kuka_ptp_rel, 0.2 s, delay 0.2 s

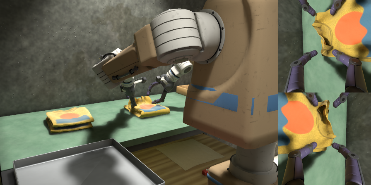R joints 69 9 -60 52 -48 -27 96, 634 -61 847, 54 38 -75, 81 0 58, 41, tips 0 -29 146, 0 28 146. L joints 68 9 -57 53 -49 -29 95, 631 63 848, 54 -38 -75, -81 0 -58, 41, tips 0 29 146, 0 -28 146. Torso joints 451. Base. Camera -389 614 1175, 84 -49 -24, -51 -86 1

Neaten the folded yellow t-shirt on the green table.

R: PTP_REL {A1 1.01, A2 -1.41, A3 -0.30, A4 -4.06, A5 1.49, A6 1.85, A7 -2.23}
R: GRIP(40.3)
L: PTP_REL {A1 1.01, A2 -1.24, A3 -0.33, A4 -3.63, A5 1.43, A6 1.61, A7 -2.09}
L: GRIP(39.7)
L: SET_thumb({thumb_x 0.0, thumb_y -1.3, thumb_z -0.1})
